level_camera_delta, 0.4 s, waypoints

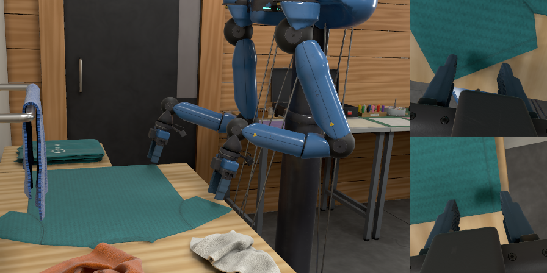R -191 538 1853, -28 95 -10, -32 0 95, 56. L 59 539 1465, -28 96 -10, -33 0 95, 56. Base. Camera 1384, 1 23 97, 100 -4 0

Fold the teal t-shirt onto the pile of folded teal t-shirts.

R499527499500500500500 L486527491500500501500 B500500500
